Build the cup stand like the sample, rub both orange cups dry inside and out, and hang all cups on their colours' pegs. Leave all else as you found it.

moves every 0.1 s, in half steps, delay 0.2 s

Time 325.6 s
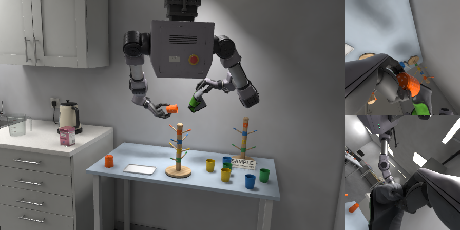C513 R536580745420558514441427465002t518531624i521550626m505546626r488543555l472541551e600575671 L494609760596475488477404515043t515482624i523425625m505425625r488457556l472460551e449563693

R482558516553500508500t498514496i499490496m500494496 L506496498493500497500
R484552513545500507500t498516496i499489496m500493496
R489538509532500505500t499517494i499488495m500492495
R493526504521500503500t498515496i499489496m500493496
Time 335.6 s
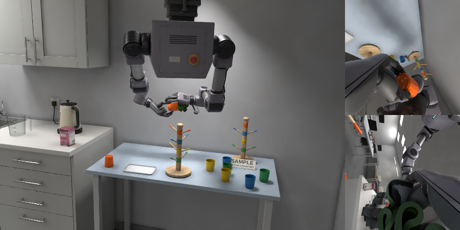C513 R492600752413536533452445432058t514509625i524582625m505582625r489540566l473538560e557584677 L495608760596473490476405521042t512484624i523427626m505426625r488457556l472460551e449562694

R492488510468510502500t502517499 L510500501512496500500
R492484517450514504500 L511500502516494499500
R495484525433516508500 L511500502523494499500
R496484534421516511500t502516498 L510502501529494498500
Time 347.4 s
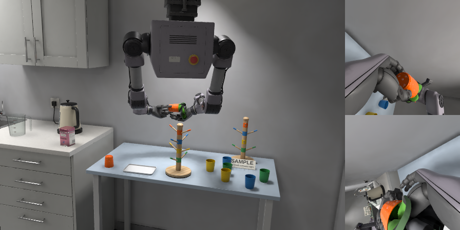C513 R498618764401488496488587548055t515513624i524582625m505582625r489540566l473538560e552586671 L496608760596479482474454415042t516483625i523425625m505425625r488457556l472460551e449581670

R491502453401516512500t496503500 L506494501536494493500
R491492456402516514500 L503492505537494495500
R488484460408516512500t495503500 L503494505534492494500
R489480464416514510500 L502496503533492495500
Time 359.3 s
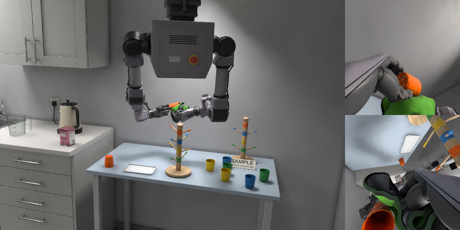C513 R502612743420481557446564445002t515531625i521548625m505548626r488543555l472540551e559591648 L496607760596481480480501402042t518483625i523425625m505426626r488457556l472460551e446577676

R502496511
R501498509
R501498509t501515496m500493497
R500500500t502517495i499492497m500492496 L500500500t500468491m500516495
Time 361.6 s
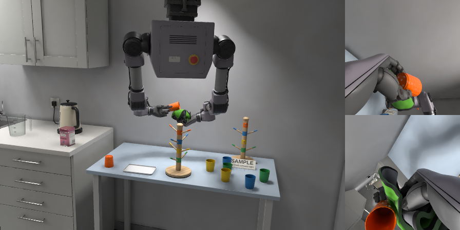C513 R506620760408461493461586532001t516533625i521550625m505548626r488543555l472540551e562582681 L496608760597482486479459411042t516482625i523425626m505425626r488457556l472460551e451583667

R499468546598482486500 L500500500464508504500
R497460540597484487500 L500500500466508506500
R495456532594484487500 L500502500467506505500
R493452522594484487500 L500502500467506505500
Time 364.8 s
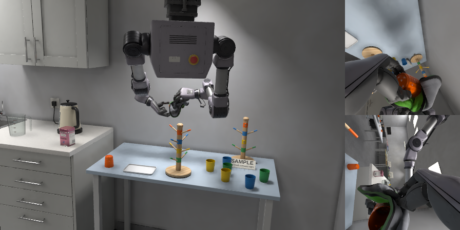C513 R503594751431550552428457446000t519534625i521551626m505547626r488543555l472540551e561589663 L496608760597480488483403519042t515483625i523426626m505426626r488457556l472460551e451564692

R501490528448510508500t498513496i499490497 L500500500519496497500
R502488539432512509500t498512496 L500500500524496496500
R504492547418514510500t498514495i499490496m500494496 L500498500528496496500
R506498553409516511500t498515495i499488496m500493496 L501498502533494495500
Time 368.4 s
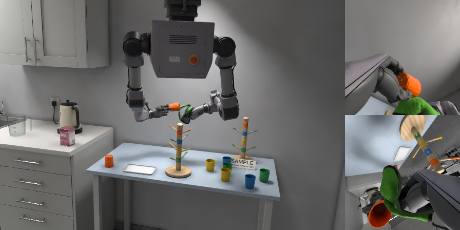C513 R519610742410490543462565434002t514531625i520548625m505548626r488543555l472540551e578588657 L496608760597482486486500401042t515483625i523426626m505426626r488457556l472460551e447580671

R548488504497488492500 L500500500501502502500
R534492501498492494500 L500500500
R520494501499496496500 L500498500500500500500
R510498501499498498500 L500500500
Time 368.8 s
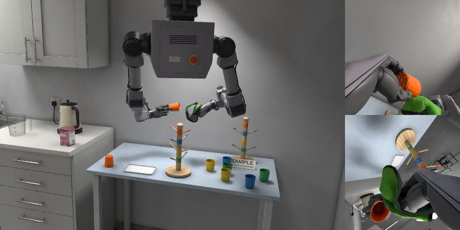C513 R530607743406498534473566430002t514532625i521549625m505548626r488543555l472540551e586584662 L496608760597483485485501401042t515483625i523426626m505426626r488457556l472460551e447580672

hold
hold
hold
hold
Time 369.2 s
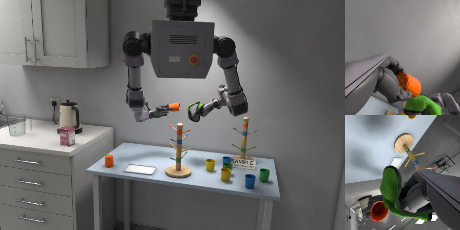C513 R532607743406499533474566429002t514532625i521549625m505548626r488543555l472540551e587584662 L496608760597483486485500401042t515483625i523426626m505426626r488457556l472460551e447580672

hold
hold
hold
hold
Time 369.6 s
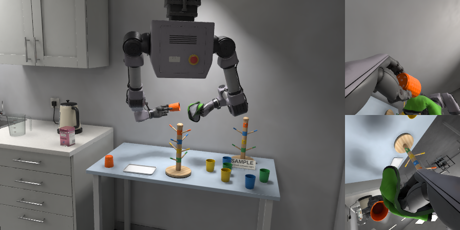C513 R532607743406499533474566429002t514532625i521549625m505548626r488543555l472540551e587584662 L496608760597483485485500401042t515483625i523426626m505426626r488457556l472460551e447580672

hold
hold
hold
hold
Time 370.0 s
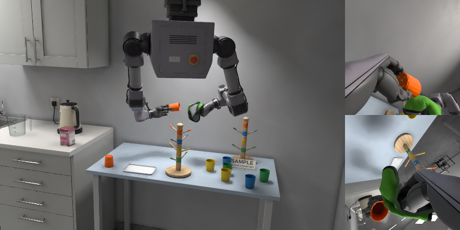C513 R532607743406499533474566429002t514532625i521549625m505548626r488543555l472540551e587584662 L496608760597483485485500401042t515483625i523426626m505426626r488457556l472460551e447580672

B501501506
B502502516
B504504529
B505505540
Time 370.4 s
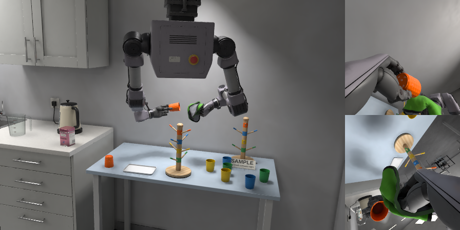C513 R530607743405499532475566429002t514532625i521549625m505548626r488543555l472540551e586584664 L494608760598483487486500401042t515483625i523426626m505426626r488457556l472460551e446580671

B506506551
B507508561
B509509568
B510510574
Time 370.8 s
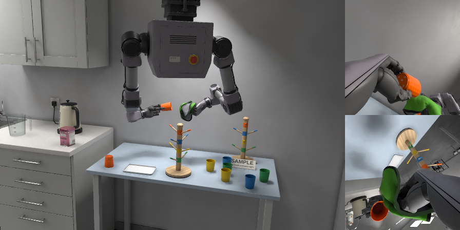C513 R513607747402499520484566426002t514532625i521549625m505549626r488543555l472540551e577584677 L475608760598483499499500400042t515483625i523426626m505426626r488457556l472460551e437580664

B510510578
B509511581
B509511581
B510511581
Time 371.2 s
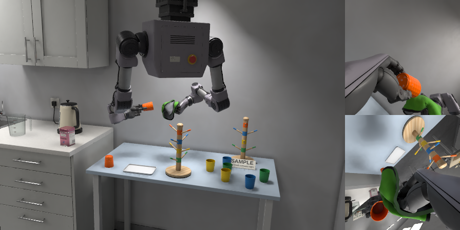C513 R482607750400499499500566425002t514532625i521549625m505549626r488543555l472540551e559584695 L442608754596483520520500402042t515483625i523426626m505426626r488457556l472460551e425580652

B510510578
B509509574
B508508567
B507507558
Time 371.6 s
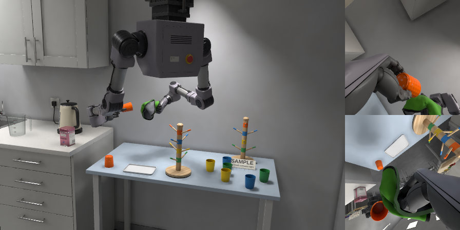C513 R449607744403499476518566427002t514532625i521549625m505549627r488543555l472540551e537584709 L409608739589483542542500409042t515483625i523426626m505426626r488457556l472460551e417580636

B506507549
B505505539
B503503526
B502502514
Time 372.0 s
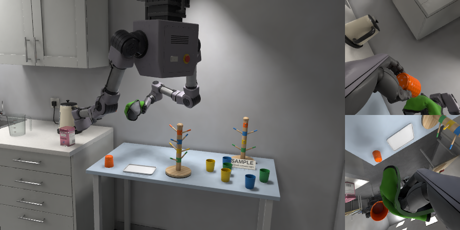C513 R427607736408499460529566431002t514532625i521549625m505549627r488543555l472540551e521584715 L389608725581483555556500417042t515483625i523426626m505426626r488457556l472460551e413580626

hold
hold
hold
hold
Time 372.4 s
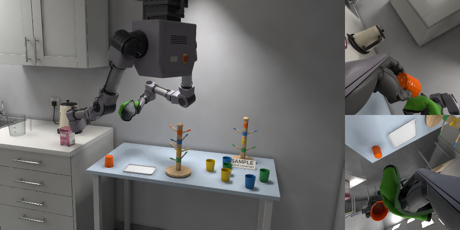C513 R422607734410499457532566432002t514532625i521549625m505549627r488543555l472540551e519584716 L385608721579483558559500419042t515483625i523426626m505426626r488457556l472460551e413580624

hold
hold
hold
R527500509508498495500
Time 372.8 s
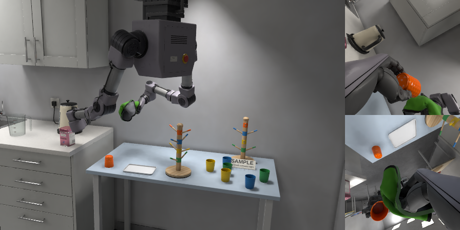C513 R423607734410499457532566432002t514532625i521549625m505549627r488543555l472540551e519584716 L385608721579483558559500419042t515483625i523426626m505426626r488457556l472460551e413580624

R559500517517498486500
R586502523525496479500
R598504522530494476500
R610508522535492473500
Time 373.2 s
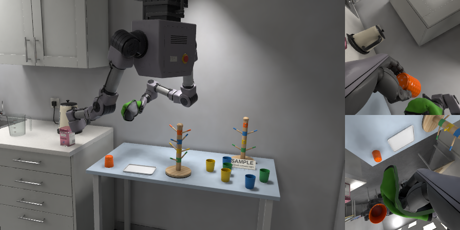C513 R430608736410508457536569437002t514532625i521549625m505549627r488543555l472540551e528581719 L385608721579483558559500419042t515483625i523426626m505426626r488457556l472460551e413580624

R615512518537490469500
R617516515538488466500
R616520513538486466500i499492497m500492496
R615524516539486465500t502516495i499491496m500491495
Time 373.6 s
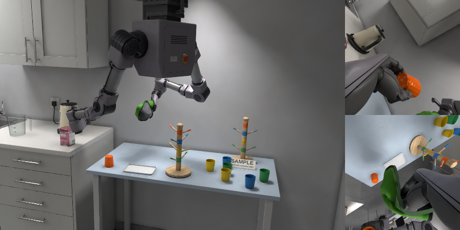C513 R454611741418537457555573459002t515533625i521550625m505549627r488543555l472540551e548572723 L385608721579483558559500419042t515483625i523426626m505426626r488457556l472460551e413580624

R615528518539484465500t501514496i499492497m500492496
R611532521539484465500t501515495i499491496m500491495
R610536522540484467500t502517495i499489496
R608538523538484466500t502519494i499488495m500489494
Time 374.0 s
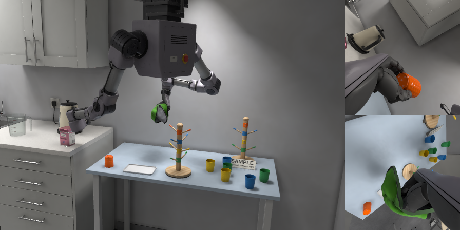C513 R478617744435567464575565485002t515533625i521550626m505549627r488543555l472540551e563561724 L385608721579483558559500419042t515483625i523426626m505426626r488457556l472460551e413580624

R609542525536486464500t502521493i499487495m500488493
R609544520535488463500t502522492i499486494
R607544511533488462500t502522492
R607542500527490461500
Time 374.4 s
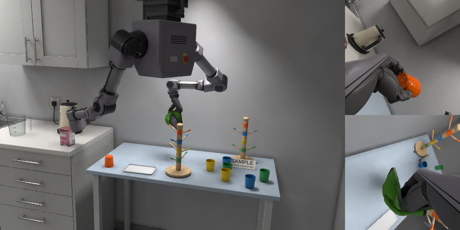C513 R502626750457588479588546509001t515534624i521551626m505549627r488543555l472540551e571560715 L385608721579483558559500419042t515483625i523426626m505426626r488457556l472460551e413580624

R605540489523492459500
R591536479518494462500
R576530474513496465500
R552522478508496476500
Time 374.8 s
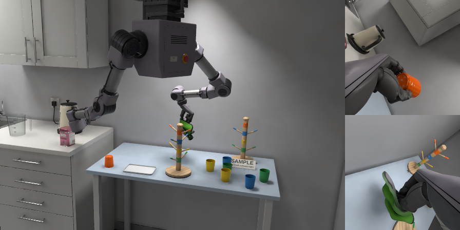C513 R524634751484598494596517523001t516535624i521551626m505549627r488543555l472540551e572566697 L385608721579483558559500419042t515483625i523426626m505426626r488457556l472460551e413580624

R532516484506498484500
R518508491503500491500t501519494i499487495m500489494
R507504496t501513496i499490496m500492495
Rt500510497i499491497m500492496
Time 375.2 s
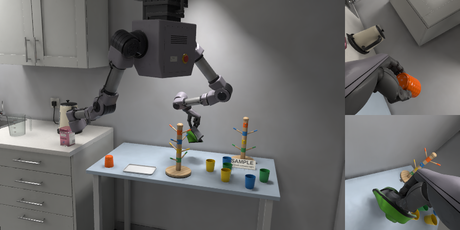C513 R535638747499600500597501526001t516535624i521551626m505549627r488543555l472540551e570569688 L385608721579483558559500419042t515483625i523426626m505426626r488457556l472460551e413580624

hold
hold
R506518501m500493496
R512538504
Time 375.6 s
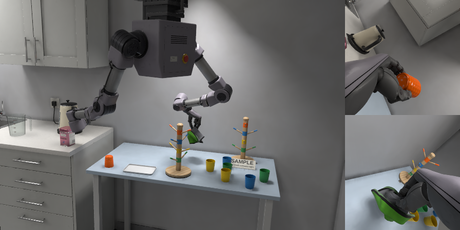C513 R535638747500600500597500525001t515533625i521550626m505549627r488543555l472540551e570570687 L385608721579483558559500419042t515483625i523426626m505426626r488457556l472460551e413580624

R519554504
R526562507t501514496i499491496m500492495
R534560509t501516495i499490496m500491494
R543558510t501518494i499489495m500490494
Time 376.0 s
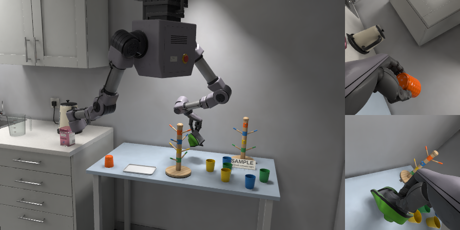C513 R538647747500600500597500525001t515533624i521550626m505549627r488543555l472540551e568572686 L385608721579483558559500419042t515483625i523426626m505426626r488457556l472460551e413580624

R551554512t501520494i499488496m500489494
R554550513t502522493i499487495m500488493
R555548514t502523492
R555548514i499486494
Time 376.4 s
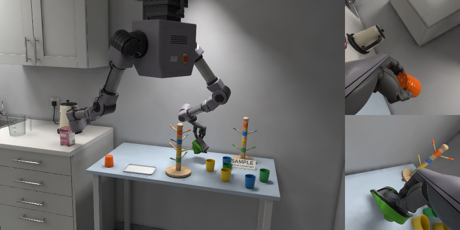C513 R547659750500600500597500525001t515534625i521550626m505549627r488543555l472540551e568571687 L385608721579483558559500419042t515483625i523426626m505426626r488457556l472460551e413580624

R554548513
R555548514
R552546514
R549544513
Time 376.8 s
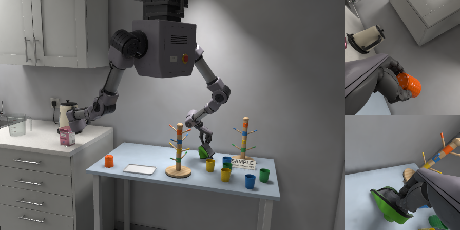C513 R559669753500600500597500525001t515534625i521551626m505549627r488543555l472540551e567572690 L385608721579483558559500419042t515483625i523426626m505426626r488457556l472460551e413580624

R548542512
R548542512
R546542513
R545542511
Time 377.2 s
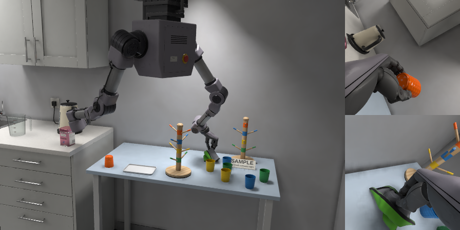C513 R569679755500600500597500525001t515534625i521551626m505549627r488543555l472540551e563575693 L385608721579483558559500419042t515483625i523426626m505426626r488457556l472460551e413580624

R537538509
R530534506
R518524505
R507512503
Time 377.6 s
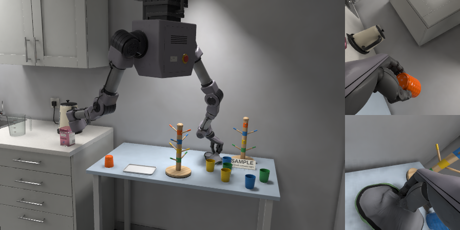C513 R578687758499600500597501525001t515534625i521551626m505549627r488543555l472540551e555579697 L385608721579483558559500419042t515483625i523426626m505426626r488457556l472460551e413580624

Rt501519494i499487495m500489494
Rt501513496i499490496m500492495
Rt500511497i499491497m500493496
hold
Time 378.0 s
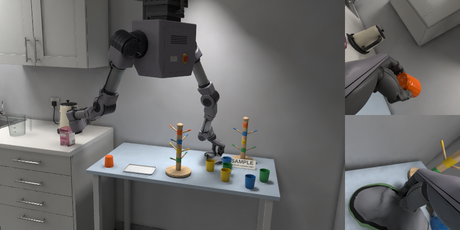C513 R579690758500600500597500525001t515534625i521551626m505549627r488543555l472540551e553580698 L385608721579483558559500419042t515483625i523426626m505426626r488457556l472460551e413580624

Rt500511497
Rt500503499i500502501m500503499r500499502l500499502
R500502500t500486500i502522502m500520500r500497506l500499504 Lt504466491
Rt500475500i503531501m500538501r500499507l501498508
R500500500t500473499i503529499m500531498r500498508l501498506
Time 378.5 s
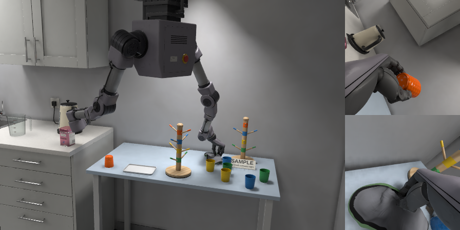C513 R580690758500600500597500525007t515532625i521555627m505554627r488542557l472539553e553580698 L385608721579483558559500419042t515483625i523426626m505426626r488457556l472460551e413580624

Rt500483499i501515498m500519498l500499504
Rt500493499i501509498r500499504
Rl500500501
Rm500501500
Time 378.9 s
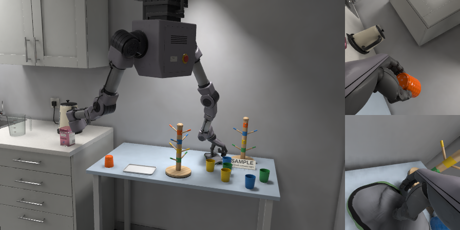C513 R580690758500600500597500525062t515507624i524583626m505586625r489540566l473538559e553580698 L385608721579483558559500419042t515483625i523426626m505426626r488457556l472460551e413580624

hold
hold
Rt500501500
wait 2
R502498499
R503490501
R506482501
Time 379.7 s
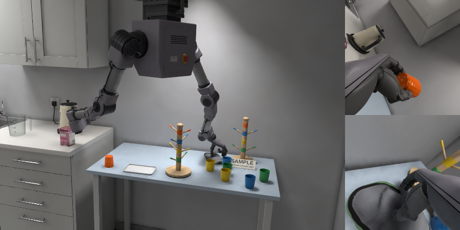C513 R580690758500600500597500525064t515507624i524586625m505586625r489540566l473538560e553580698 L385608721579483558559500419042t515483625i523426626m505426626r488457556l472460551e413580624

R507476503
R506472501
R503468501
R497462499
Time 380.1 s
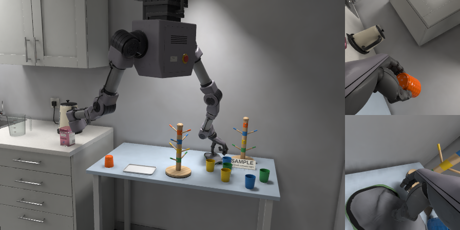C513 R581685759500600500597500525064t515507624i524586625m505586625r489540566l473538560e559576697 L385608721579483558559500419042t515483625i523426626m505426626r488457556l472460551e413580624

R482454495
R466444491
R452436488
R444432487
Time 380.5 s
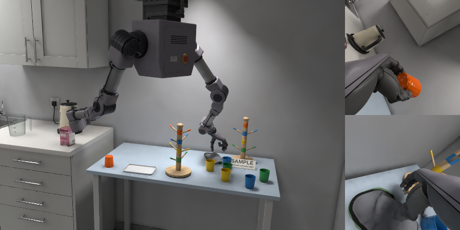C513 R577675758500600500597500525064t515507624i524586625m505586625r489540566l473538560e568570694 L385608721579483558559500419042t515483625i523426626m505426626r488457556l472460551e413580624

R444432487
R448438486
R462454489
R474470493
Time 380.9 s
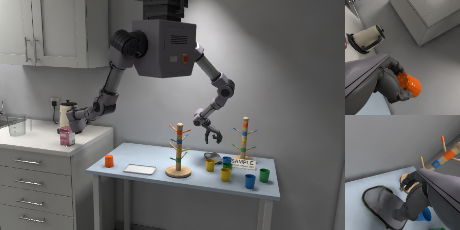C513 R566661755500600500597500525064t515507624i524586625m505586625r489540566l473538560e576562694 L385608721579483558559500419042t515483625i523426626m505426626r488457556l472460551e413580624

R487486499
hold
R500500500
hold
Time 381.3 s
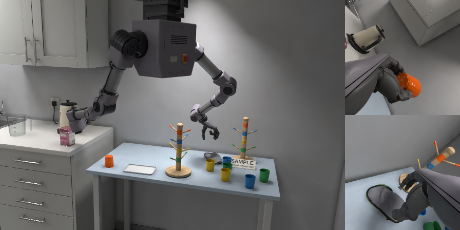C513 R563657754500600500597500525064t515507624i524586625m505586625r489540566l473538560e578561694 L385608721579483558559500419042t515483625i523426626m505426626r488457556l472460551e413580624

R496500501498500501500t500499500i500501500m500501500 L501502497
R471500500492506510500t500496500i500504500m500504500 L500508488498496504500
R441502498486514519500t500492500i501508500m500508500 L497514478497494509500
R412500493477518527500 L499520465496490512500
R395500489472520530500 L499522458497490514500
R381496486470518534500 L501526450494488516500
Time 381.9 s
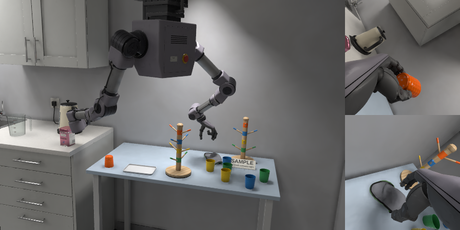C513 R555658753491599494598510519074t515502624i525592625m505592625r489540566l473538560e576562698 L384610718578487561561502421042t515483625i523426626m505426626r488457556l472460551e416583619

R377496480470516534500 L499524448494488516500
R374492475468512535500 L505522445495488518500
R375490474468508535500 L509516444495490518500
R378486474471506536500 L509512444494490520500
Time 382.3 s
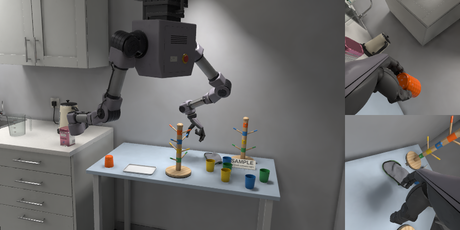C513 R529656749466591476594535502079t515500624i525594625m505594625r489540566l473538560e569567704 L384616708574498568568506427042t515483625i523426626m505426626r488457556l472460551e423588608

R377484473472504535500 L512508445494490520500
R374482472472502535500 L512504449495490518500
R379482471475500535500 L512502459497492514500
R378478474476498537500 L510500472498496508500
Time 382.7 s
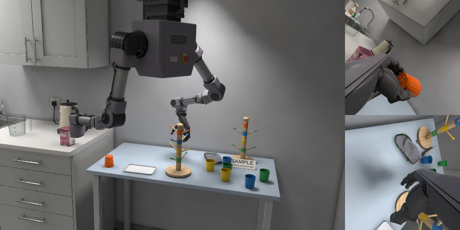C513 R502653742445573460582556489079t515500624i525594625m505594625r489540566l473538560e559574707 L386618696568512573572513431042t515483625i523426626m505426626r488457556l472460551e431590595

R377476473476496537500 L507500481499498506500
R375474474478494536500 L502498492
R375474474478494536500
R379474471481494536500 L500500500
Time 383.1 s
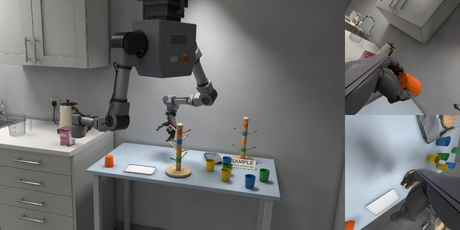C513 R476647736430549449566572479079t515500624i525594625m505594625r489540566l473538560e545581707 L388619691564517575573516434042t515483625i523426626m505426626r488457556l472460551e435591590

R378470470482492538500
R378470467482490538500
R380468466483490537500
R381466463485492536500
